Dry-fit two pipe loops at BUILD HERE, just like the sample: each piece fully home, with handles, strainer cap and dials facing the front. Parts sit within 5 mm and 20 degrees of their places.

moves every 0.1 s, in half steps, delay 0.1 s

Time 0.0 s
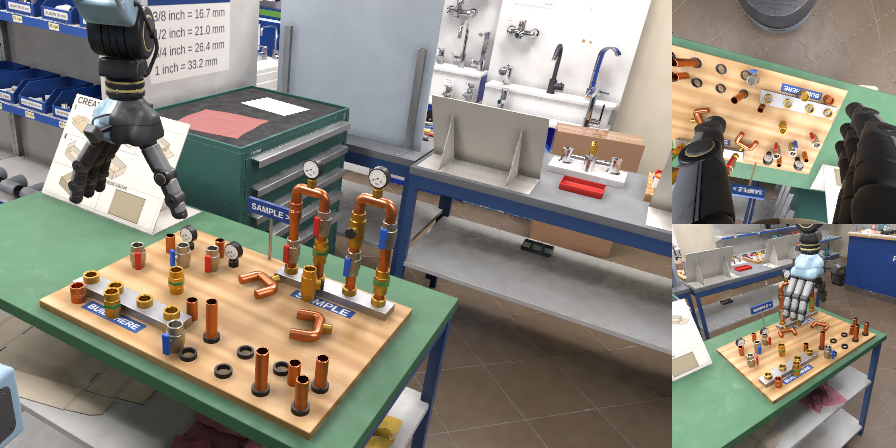C526 R422609486500600501405500530152t500408676i530590678m500590678r470590678e418464398

hold
B501500496
B505500486
B510500472
R504502501 B514499459
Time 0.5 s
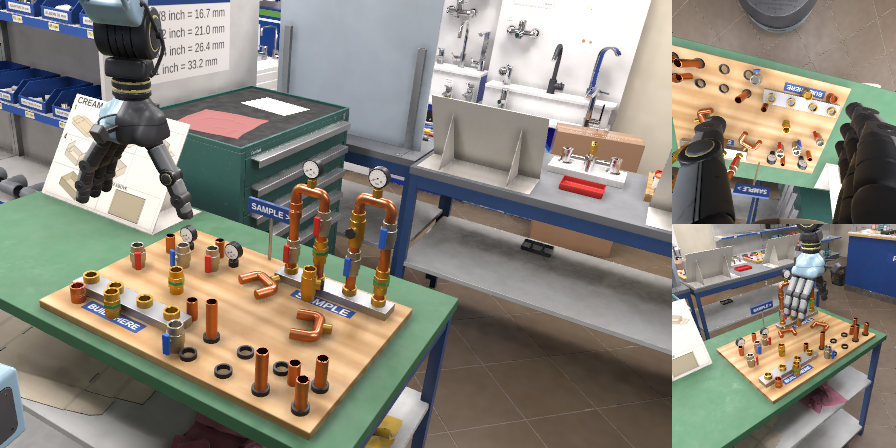C526 R429609486500600501406500534152t500408676i530590678m500590678r470590678e421463399

R504500499 B518499448
B521499441
R502500501 B523499435
B524498430
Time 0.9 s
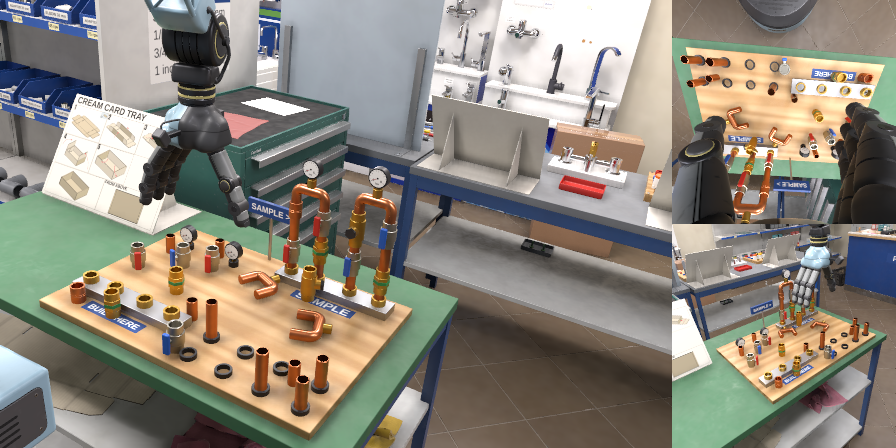C526 R459609486500600501413500550152t500408676i530590678m500590678r470590678e436463401

R502500499 B524498430
B523498435
B521499441
B517499449
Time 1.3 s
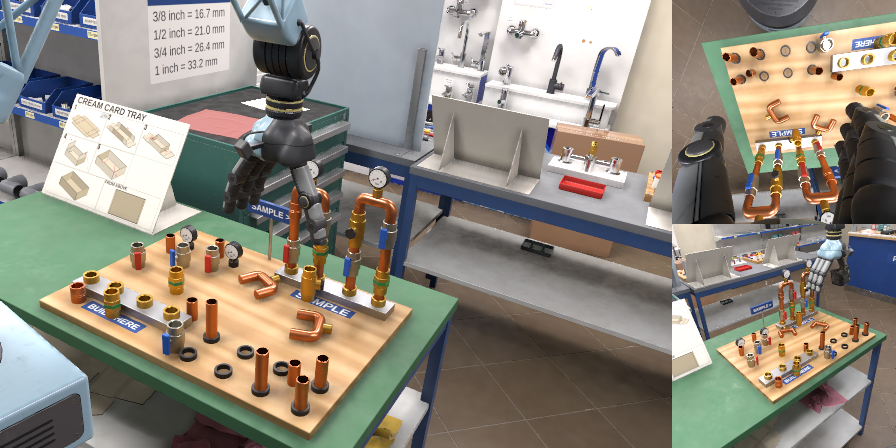C526 R493609478500600501425500566152t500408676i530590678m500590678r470590678e454464400

B514499459
R498498499 B510499472
B505500487
R495500503
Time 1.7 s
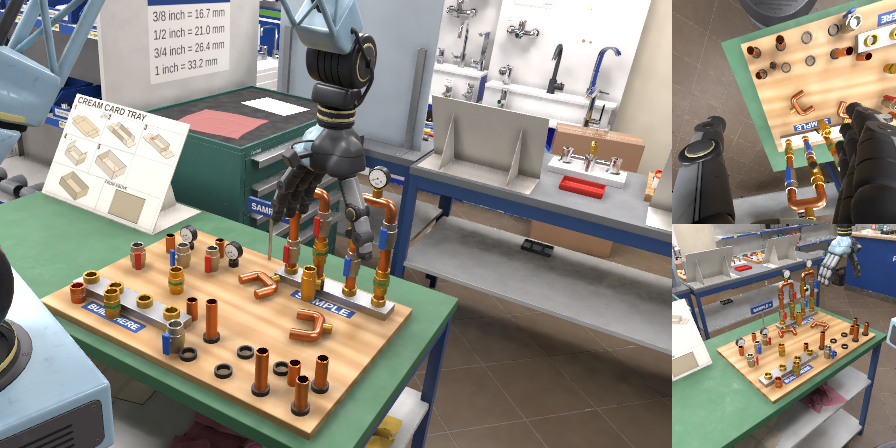C526 R507609473500600501431499572152t500408676i530590678m500590678r470590678e461464398

hold
hold
hold
hold
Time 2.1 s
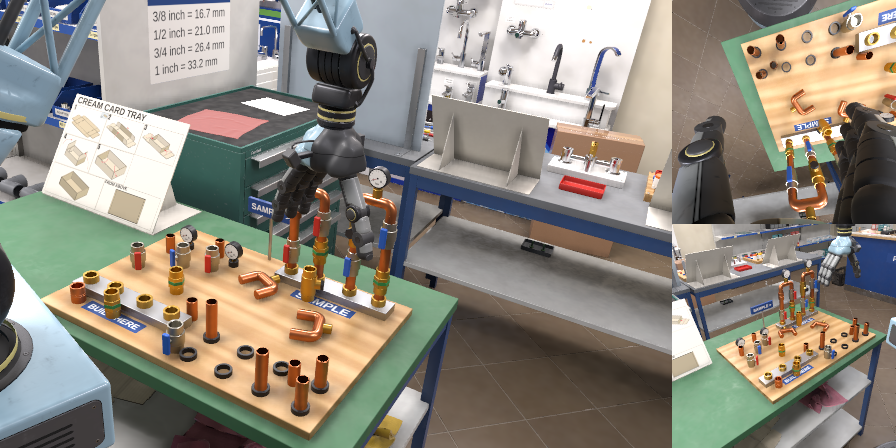C526 R507609473500600501431500572152t500408676i530590678m500590678r470590678e461464398

hold
Ri500504499r500504499
Ri500514494r500514494
Ri500522488r500522488
Ri500522487r500522487
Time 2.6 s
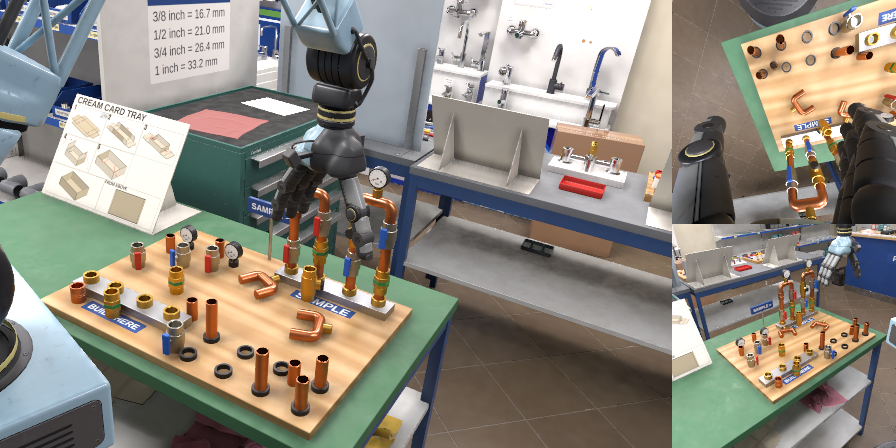C526 R507609473500600501431500572152t500408676i530599675m500590678r470599675e461464398

Ri500516489r500516489
Ri500513490r500513490
Ri500506495r500506495
Ri500509492r500509492
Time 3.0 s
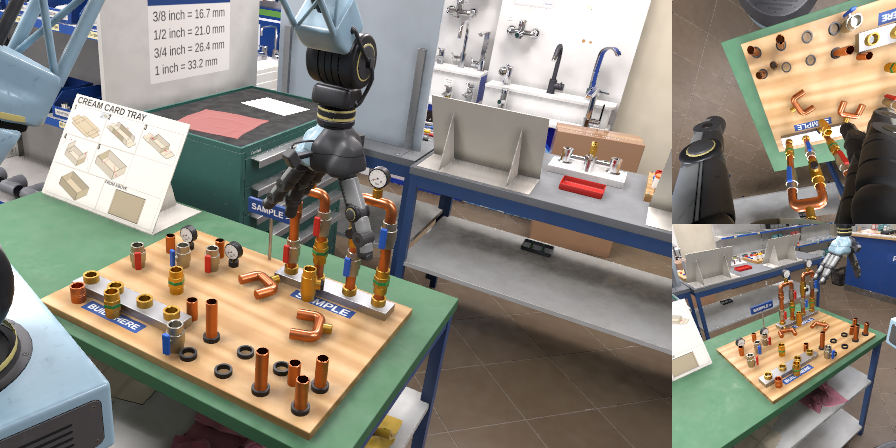C526 R507609473500600501431500572152t500407676i530618663m500590678r470618663e461464398

Rt500501500i500506495r500506495
R500498500t500504500m500496500
R501494498t500507500m500493500
R499492496t500510500m500490500
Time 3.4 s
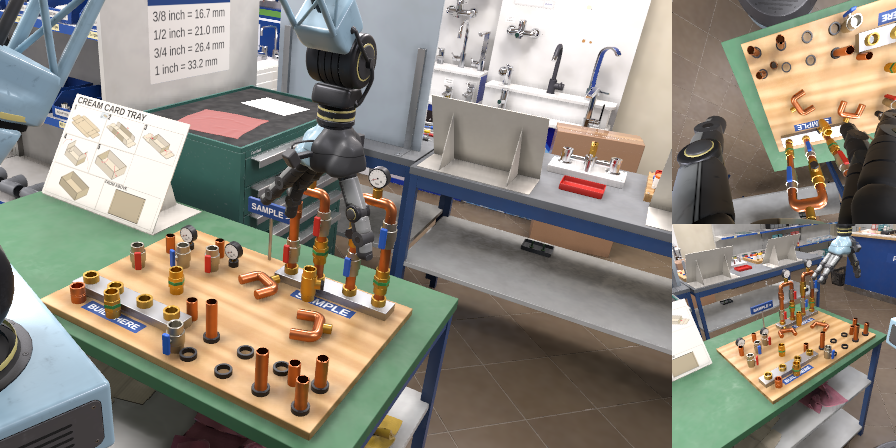C526 R507609473500600501431500572152t500410676i530624658m500588678r470624657e461463398

R498494491t500511500m500490500
R499500487t500510499m500490499
R498506485500502500500t500508499m500489499
R498510485t500506500m500489500
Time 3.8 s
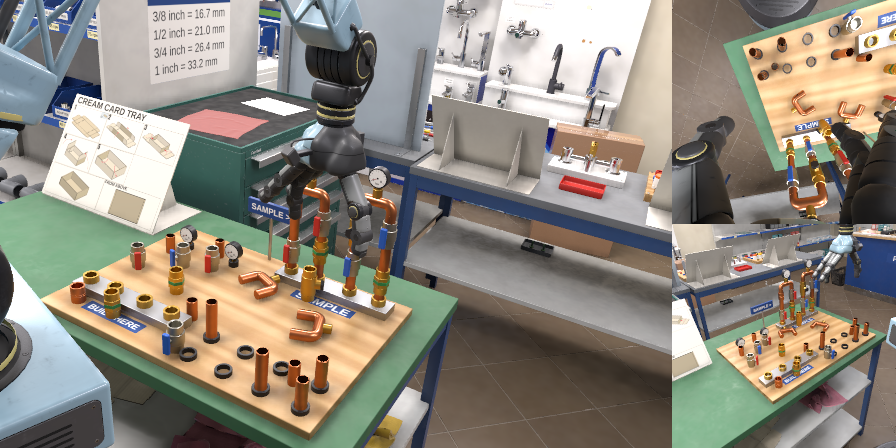C526 R507608471500600501431500572129t500422676i530625657m500574678r470625657e460463396

R496512484500502500500t500506500m500490500
R499514483500504500500t500507500m500489500
R499516483500506500500t500508500m500489500
R497518481500506500500t500508500m500488500
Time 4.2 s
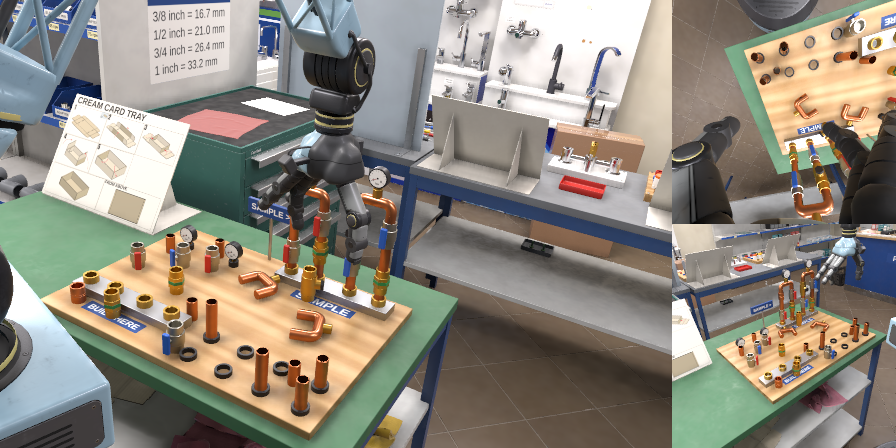C526 R506611468500600501433500574108t500430676i530625657m500561678r470625657e460462396

R497518481500506500500t500508500m500488500
R497520481500510500500t500509500m500488500
R496522478500512500500t500509500m500489500
R496524478500512500500t500509499m500489500
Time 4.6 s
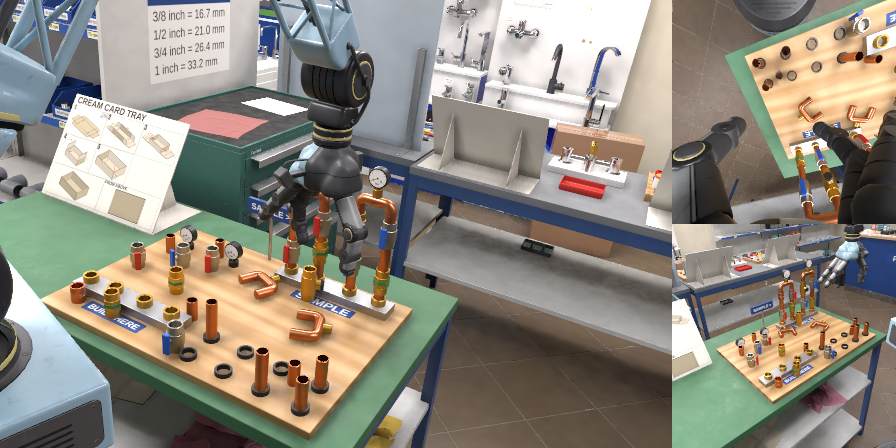C526 R506615463500600501438500578086t500438676i530625657m500547678r470625657e461463396

R498522479500512500500t500509500m500488500
R498522479500512500500t500509500m500488500
R498522479500514500500t500510500m500495500
R496524478500514500500t500511500m500495500
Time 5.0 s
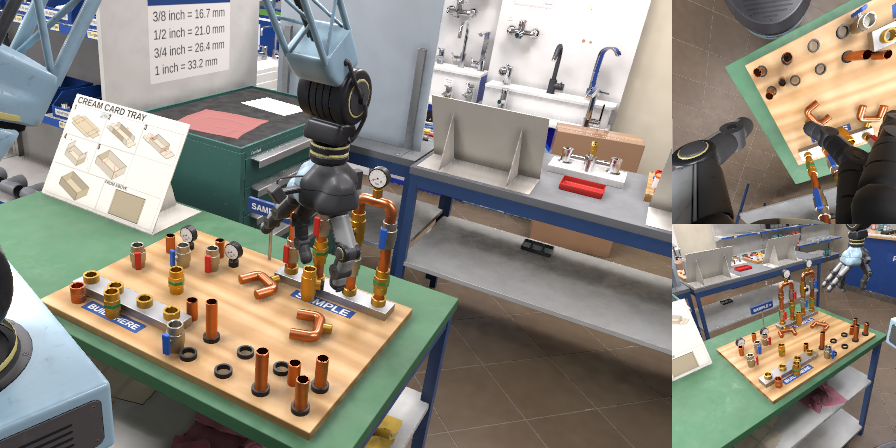C526 R505620459500600501445499584063t500448676i530625657m500534678r470625657e462463397

R498524479500512500500t500512500m500496500
R498524479500512500500t500512500
R498524479500514500500t500512500m500498500
R498524479500514500500t500504499i500499501m500492498r500499501
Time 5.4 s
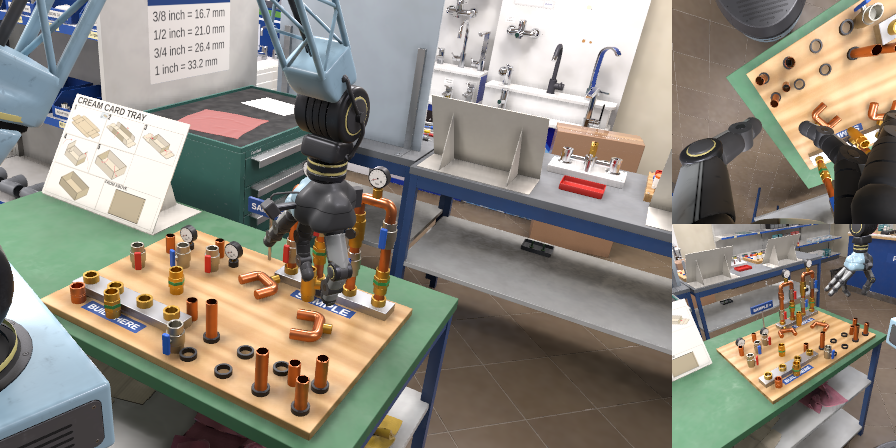C526 R505626454500600501454499589046t500461676i530625657m500530678r470625657e463464398

R497524481500512500500t500501500i500500499m500500501r500499500
R497524481500512500500t500502500m500501500r500500499
R497524481500514500500t500505499i500499500m500497499r500499500
R497524481500514500500t500512497i500499501m500484495r500496504
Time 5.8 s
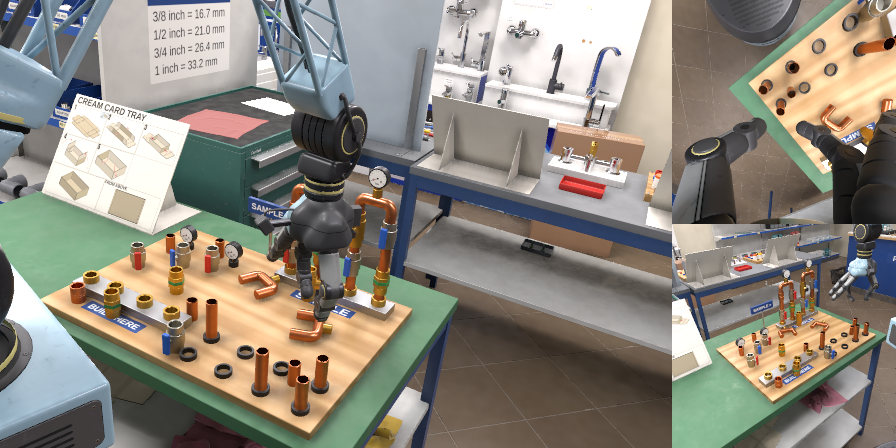C526 R504631450500600501463499593040t500465676i530621660m500528678r470623657e465465399

R497524481500512500500t500501500i500504496m500502500r500501500
R497524481500512500500t500500501i500505496
R499524483500512500500
R498522485500510500500i500505496
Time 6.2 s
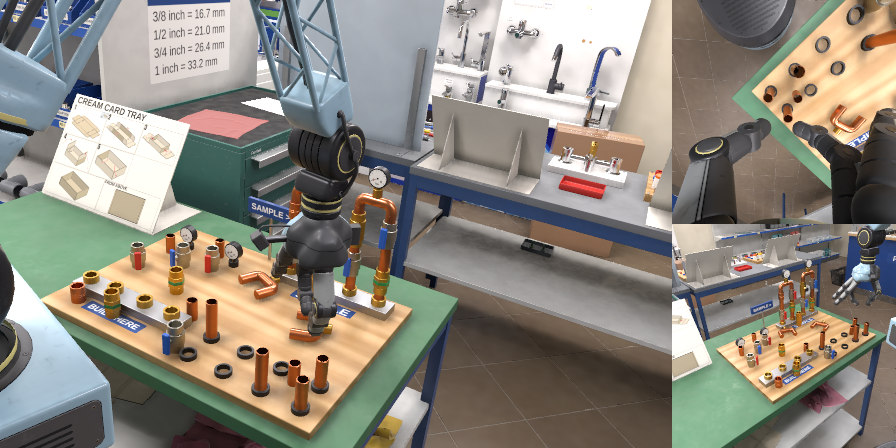C526 R504636446500600501473499596035t500469675i530620661m500527677r470624657e467467401

R498522485500510500500i500504496
R496520484500510500500i500502498
R498520485500508500500
R497518487500506500500
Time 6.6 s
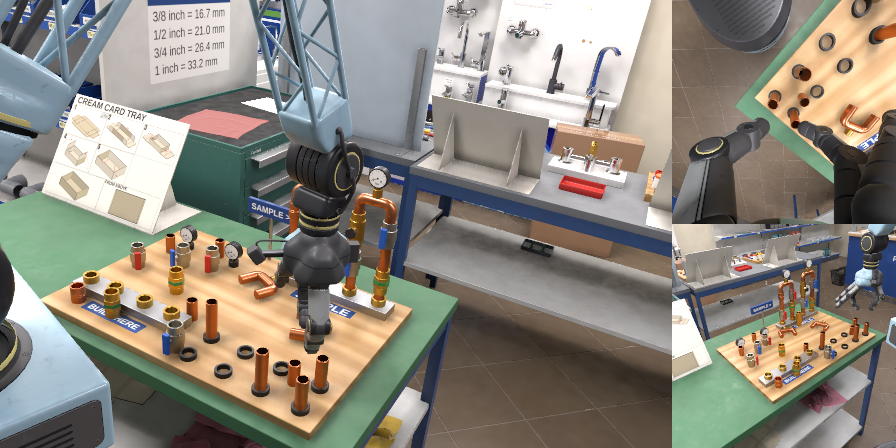C526 R503641443500600501480499598038t500468676i530624657m500529678r470625657e469469403

R497518487500506500500
R499518489500506500500
R499516489
R499516489500504500500
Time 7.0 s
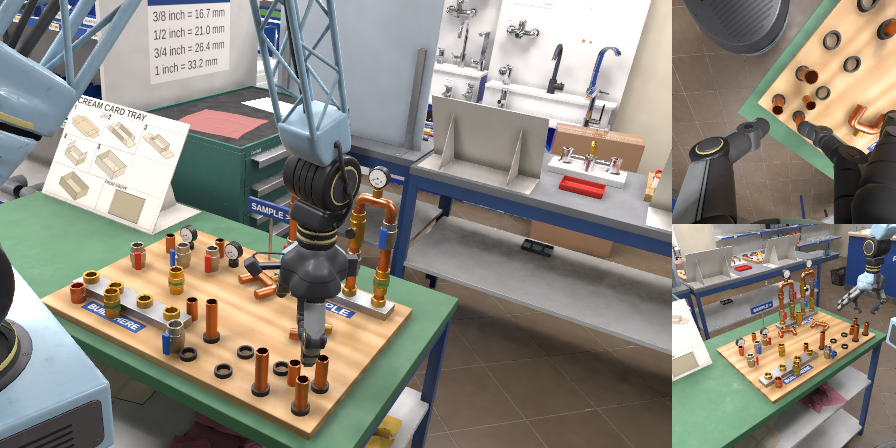C526 R503645440500600501484499599038t500468676i530625657m500529678r470625657e471471404

R498516491
R500514494
R500512494
R500512494500502500500
